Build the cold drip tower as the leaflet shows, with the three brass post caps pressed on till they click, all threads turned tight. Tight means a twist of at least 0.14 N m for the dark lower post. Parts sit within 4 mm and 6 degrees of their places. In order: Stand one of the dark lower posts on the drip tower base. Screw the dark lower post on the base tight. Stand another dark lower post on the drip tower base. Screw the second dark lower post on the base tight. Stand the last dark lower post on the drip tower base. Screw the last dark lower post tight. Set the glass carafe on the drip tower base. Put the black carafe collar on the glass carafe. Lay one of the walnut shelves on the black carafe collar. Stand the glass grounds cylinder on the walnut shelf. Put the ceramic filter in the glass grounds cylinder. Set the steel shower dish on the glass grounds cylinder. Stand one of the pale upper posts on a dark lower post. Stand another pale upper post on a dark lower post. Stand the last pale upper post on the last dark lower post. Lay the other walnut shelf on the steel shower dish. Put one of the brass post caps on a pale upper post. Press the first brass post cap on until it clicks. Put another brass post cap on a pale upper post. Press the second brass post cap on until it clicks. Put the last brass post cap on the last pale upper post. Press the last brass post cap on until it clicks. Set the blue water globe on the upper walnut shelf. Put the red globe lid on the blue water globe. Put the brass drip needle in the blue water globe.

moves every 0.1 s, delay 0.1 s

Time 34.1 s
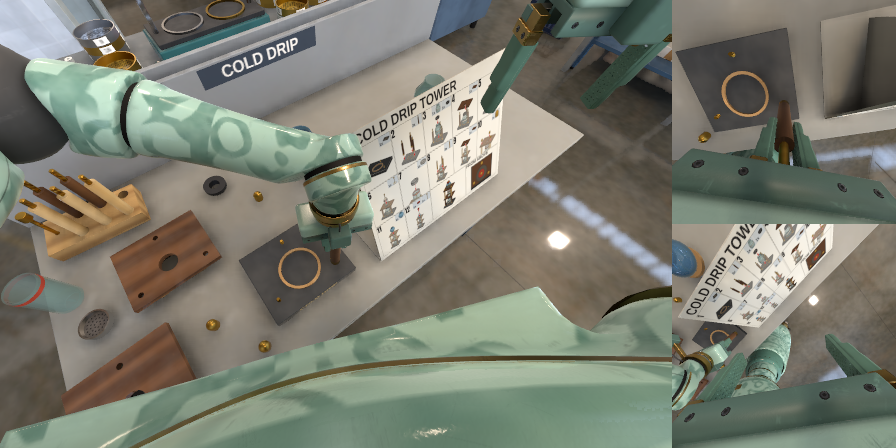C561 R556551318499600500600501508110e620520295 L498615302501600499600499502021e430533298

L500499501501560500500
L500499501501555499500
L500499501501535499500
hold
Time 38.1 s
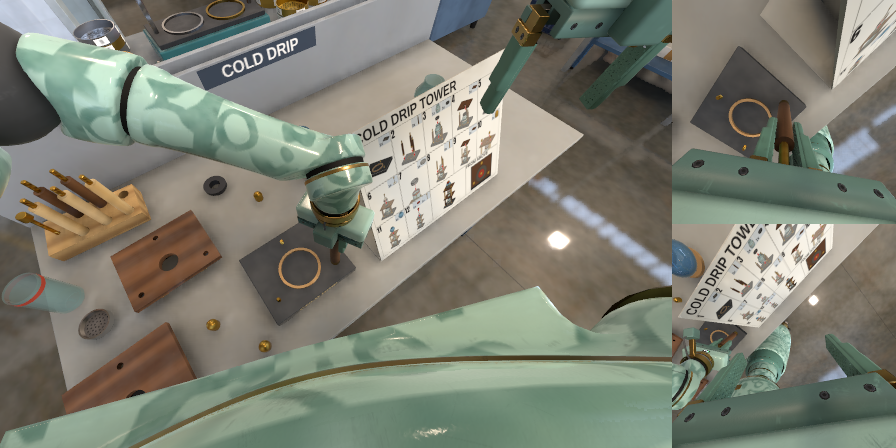C561 R556551318499600500600501508110e620520295 L498615302500600499581499441021e432529298

hold
hold
hold
L500499501501499499510
L500500501501494499500
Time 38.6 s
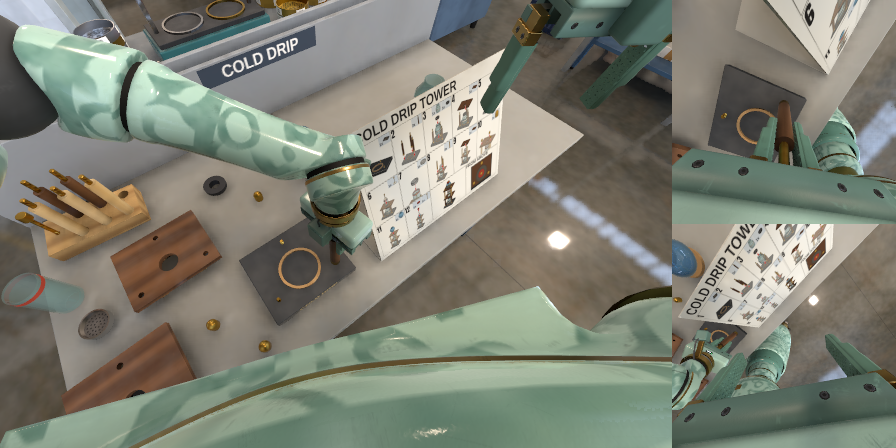C561 R556551318499600500600501508110e620520295 L498615302500600499573499432021e433528298

L499500500501473499500
L500499499500452500500
L500499499500443500500
L500500500500442500500e491516499
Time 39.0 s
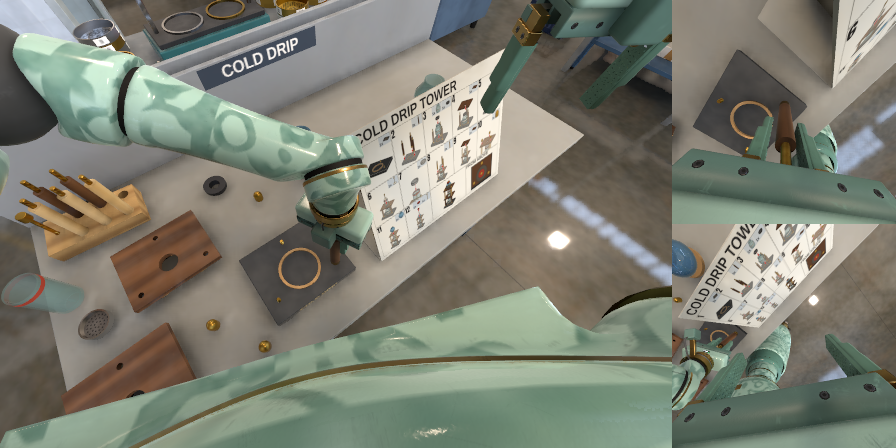C561 R556551318499600500600501508110e620520294 L498615302500600500597499474031e431531298

L500500500500442500500
L500500499500441500500
L500500499500441500500
L500500499500441500500
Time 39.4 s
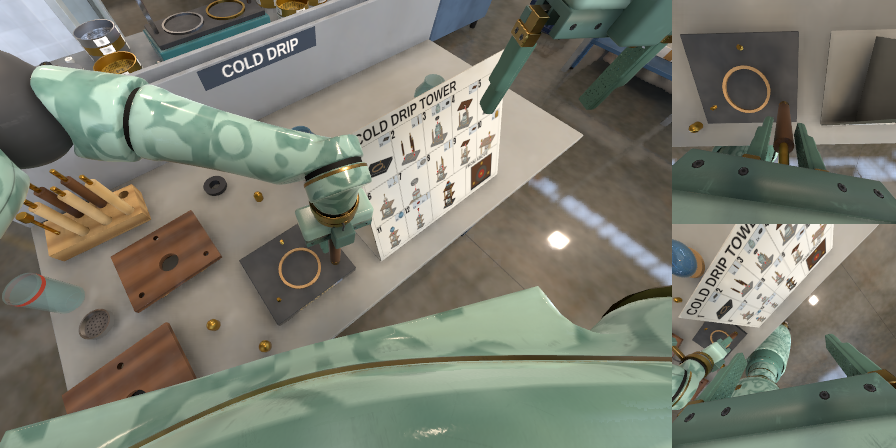C561 R556552318499600500600501508110e620520294 L498615302501600500582499558031e428538298

L500500500500442500500e494519498
L500499499500442500500
L500500499500442500500
L500500499500441500500
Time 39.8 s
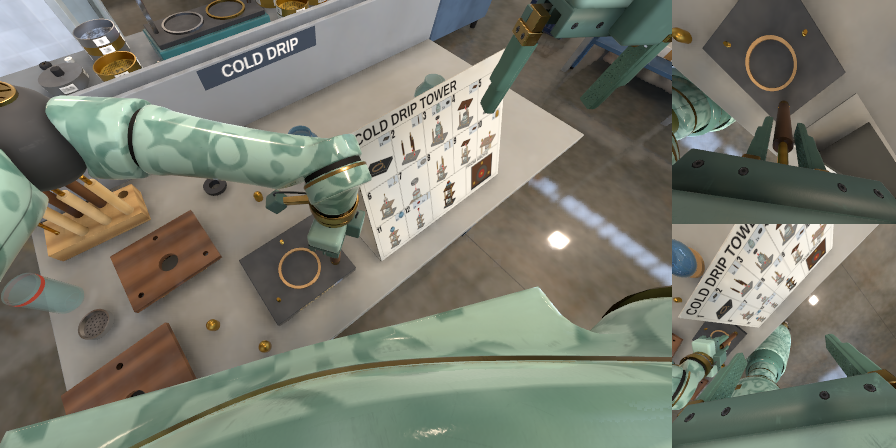C561 R556551318499600500600501508110e620520294 L498614302501600500508500600031e426546296

L500500499500442500500
L501499500500446500481e499520495
L500500500500464500500
L500500500500488501500
